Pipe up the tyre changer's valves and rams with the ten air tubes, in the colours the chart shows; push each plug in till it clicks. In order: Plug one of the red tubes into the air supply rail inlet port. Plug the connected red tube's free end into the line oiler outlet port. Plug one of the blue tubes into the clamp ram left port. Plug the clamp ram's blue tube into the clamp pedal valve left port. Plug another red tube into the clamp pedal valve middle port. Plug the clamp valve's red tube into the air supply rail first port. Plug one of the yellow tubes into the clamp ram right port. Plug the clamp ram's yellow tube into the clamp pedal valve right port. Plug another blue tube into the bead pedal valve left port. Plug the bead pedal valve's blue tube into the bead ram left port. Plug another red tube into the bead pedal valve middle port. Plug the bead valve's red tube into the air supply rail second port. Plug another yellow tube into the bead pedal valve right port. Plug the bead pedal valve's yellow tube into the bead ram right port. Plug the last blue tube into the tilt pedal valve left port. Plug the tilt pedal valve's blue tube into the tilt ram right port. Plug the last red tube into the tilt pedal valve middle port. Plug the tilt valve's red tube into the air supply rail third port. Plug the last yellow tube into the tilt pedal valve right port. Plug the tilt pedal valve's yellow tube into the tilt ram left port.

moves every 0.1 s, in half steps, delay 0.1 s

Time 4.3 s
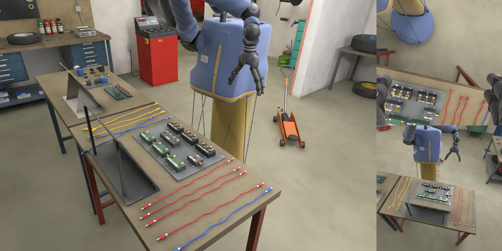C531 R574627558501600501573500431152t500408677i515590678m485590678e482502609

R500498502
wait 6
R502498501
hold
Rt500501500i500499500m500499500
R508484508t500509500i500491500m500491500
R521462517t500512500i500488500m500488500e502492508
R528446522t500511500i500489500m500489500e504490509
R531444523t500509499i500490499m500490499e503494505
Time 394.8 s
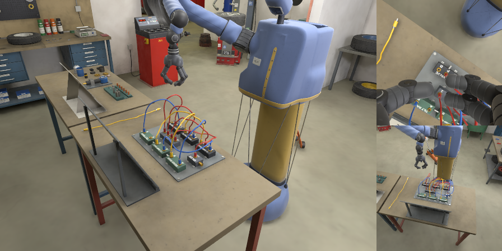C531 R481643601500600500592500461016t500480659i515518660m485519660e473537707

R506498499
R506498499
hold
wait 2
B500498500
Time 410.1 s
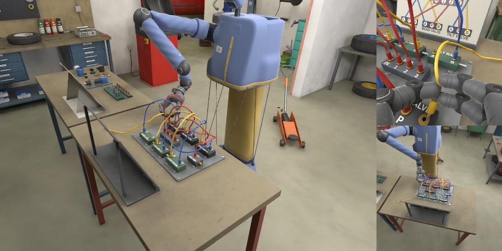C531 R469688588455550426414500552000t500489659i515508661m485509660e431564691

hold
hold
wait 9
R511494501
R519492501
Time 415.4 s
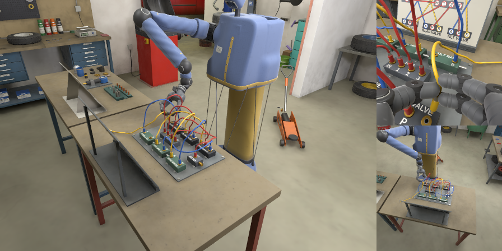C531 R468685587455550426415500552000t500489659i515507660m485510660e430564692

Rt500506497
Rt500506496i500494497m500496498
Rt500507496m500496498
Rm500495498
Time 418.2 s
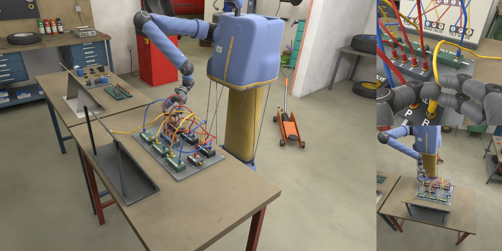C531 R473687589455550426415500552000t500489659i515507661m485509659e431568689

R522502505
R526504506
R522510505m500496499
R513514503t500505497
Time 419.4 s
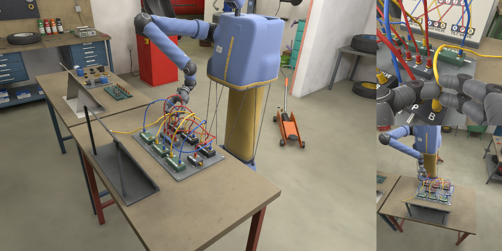C531 R476687590455550426415500552000t500490658i515508660m485511661e432571687

R494494500t500508495m500491495
R493494498i500491495m500493496
Rt500509495
Ri500490495m500492496
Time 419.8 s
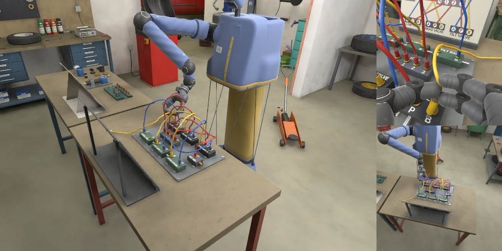C531 R474686590455550426415500552000t500490658i515508661m485509660e431569689

Rt500510494
Ri500490494m500492495
R489498499t500511493i500489494m500492495e494486516
R474498494m500491495e489478530
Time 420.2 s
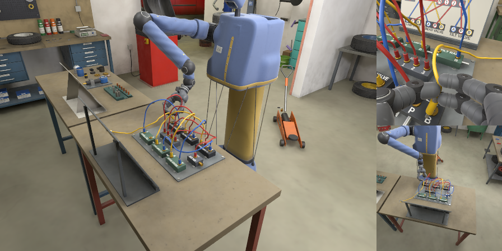C531 R474686590455550426414500552000t500490659i515508661m485509660e431569689

R478496495t500512493i500489493e488484528
Rt500512492i500488493m500491495e494492516
hold
Rt500513491i500487492m500490494
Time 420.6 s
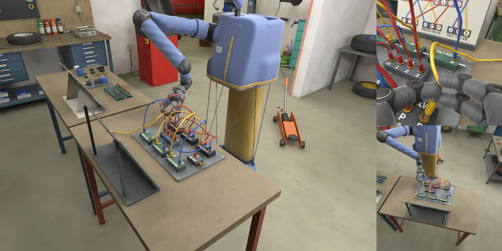C531 R470686589455550426415500552000t500490659i515508661m485508660e429566692

R504498499
Rt500514491
Ri500486492m500490494
Rt500514490i500486491
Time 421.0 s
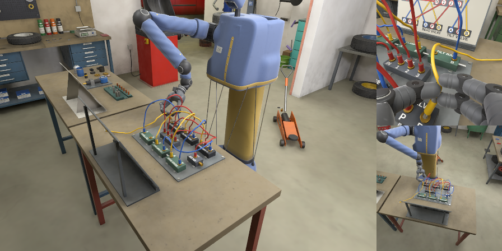C531 R470686589455550426415500552000t500490658i515508661m485508659e429566692

Rt500515490i500485491m500489494
Rm500489493
Rt500516489m500488493
Ri500484490
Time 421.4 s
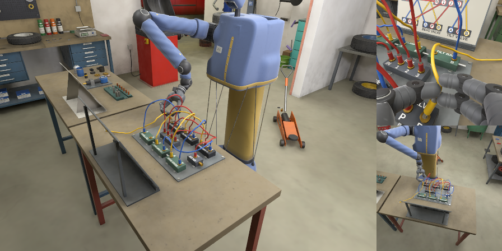C531 R470686589455550426415500552000t500491658i515508661m485508659e429566692

hold
Rt500517488i500483489m500488492
Rm500487492
hold
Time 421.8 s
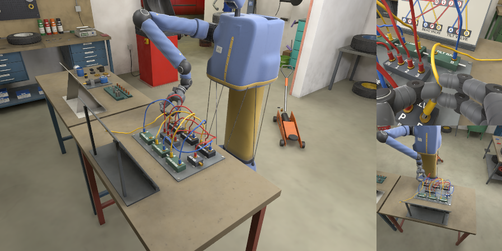C531 R470686589455550426415500552000t500491658i515508661m485507659e429566692

Rt500518487i500482489
R503502497i500482488m500486491
R502506493t500519486i500481488
R502508493
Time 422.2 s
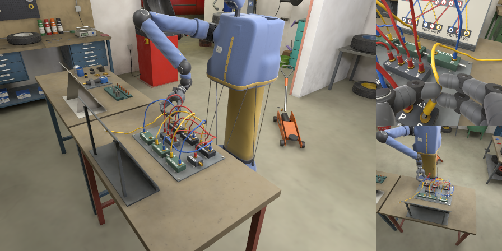C531 R470687589455550426415500552000t500491658i515508661m485507659e429566692

R503508495i500482488
Rt500516489i500483490m500488493
Rt500514490i500485491m500490494
Rt500512492i500487492m500492495
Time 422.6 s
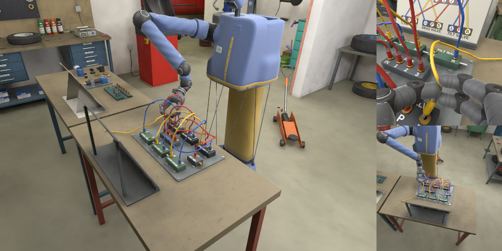C531 R469689588455550426415500552000t500491658i515508661m485507659e429568692

Rt500510493i500489493m500493496
Rt500508495i500491495m500495497
R500498502t500506497i500493496m500497498
R499498502t500503498i500495497m500499499
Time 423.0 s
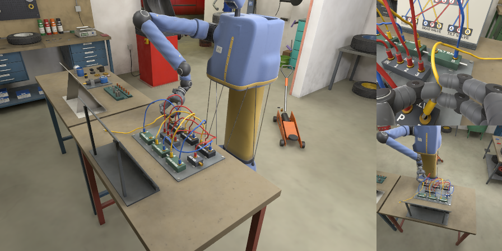C531 R469689588455550426415500552000t500491659i515508661m485507659e429568692

R498502500
R501506498
hold
hold
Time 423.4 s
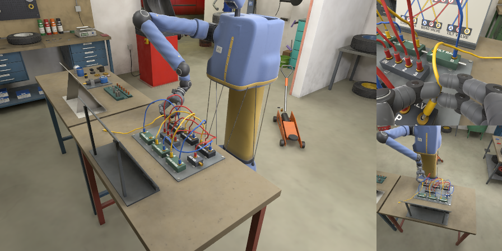C531 R468689588455550426415500552000t500490659i515508662m485508659e429568692

R504498501
hold
hold
hold
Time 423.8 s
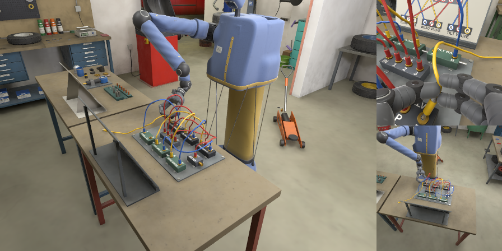C531 R469690588455550426415500552000t500490659i515508662m485508659e429568692

hold
hold
hold
hold
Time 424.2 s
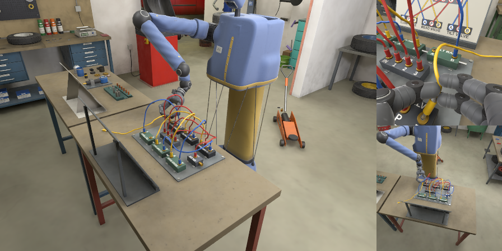C531 R469690588455550426415500552000t500490659i515508662m485508659e429568692

hold
hold
hold
hold
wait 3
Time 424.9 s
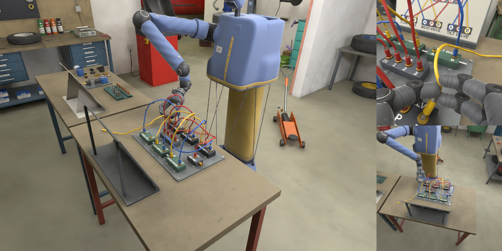C531 R469690588455550426415500552000t500490659i515509662m485508659e429568692

hold
hold
hold
R504504499
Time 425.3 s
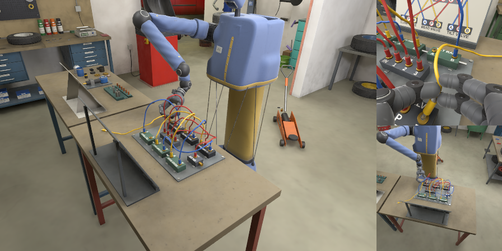C531 R469690588455550426415500552000t500490659i515509662m485508659e429568692

R504508499
R508506500
R517502502
R529496507m500498500
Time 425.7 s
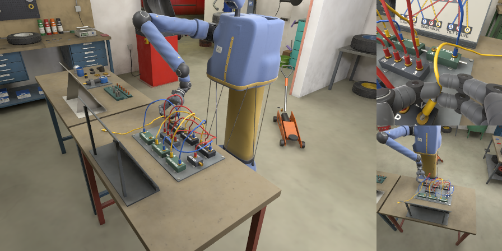C531 R468691588455550426415500552000t500490659i515509662m485508659e429569692

R536492512
R540492513
R538496511
R526502506t500504498i500494497
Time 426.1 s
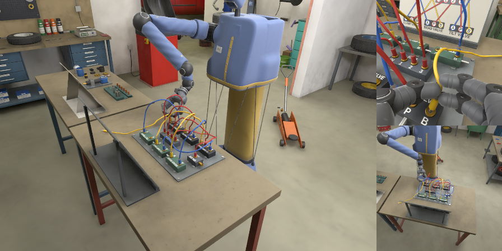C531 R473688590455550426414500552000t500490658i515509662m485510661e430571690

R513506501m500494497
R506506500t500505498i500493497m500493496
Ri500493496
Rt500506497m500492495
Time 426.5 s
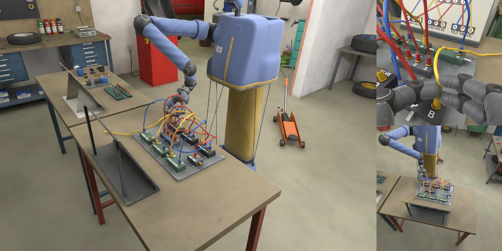C531 R476689591455550426414500552000t500490658i515509662m485512662e431573687

Ri500492496
Rt500507496
R508510498i500491495m500491495
R510516498t500508496
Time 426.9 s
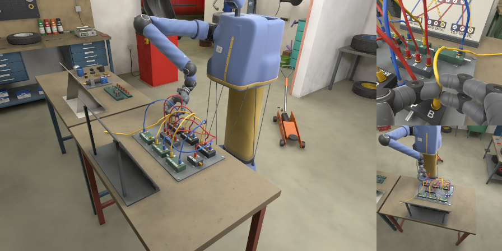C531 R476689591455550426414500552000t500490658i515509662m485512662e431573687

R510520500m500491495
R510522500t500508496i500490495m500490495
R508524498t500509496i500490495
R508520500t500509495m500489494
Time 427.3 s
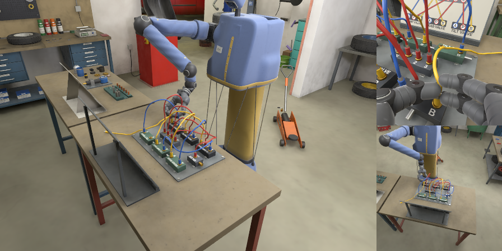C531 R477691590455550426415500552000t500491658i515508661m485512662e431575686

R508520500i500489494
Rt500510495m500488494
Rt500510494m500488493
Rt500511494i500488493
R508518500
R508514500t500506496i500493495m500492494
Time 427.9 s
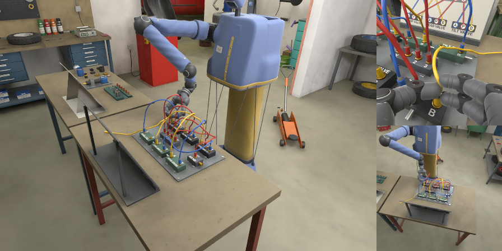C531 R476691590455550426414499552000t500491657i515509661m485512661e431576686

R508510500t500496499i500502498m500500497
R508506500t500490501i500508499m500505498
R509502504t500489502i500510500m500506499
R513496509t500489503i500510501m500505500
R514482513t500495502i500506501
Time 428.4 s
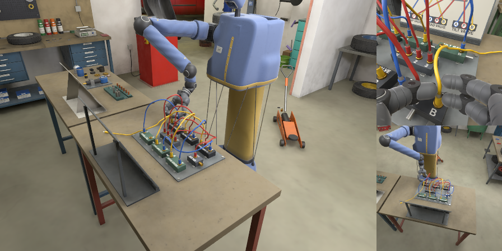C531 R477692590455551426414500552009t500484657i515514659m485516660e431576686

R515476519t500499500i500501500m500501500
R515472519t500501500i500499500
R517460512m500499500
R520452505t500501500
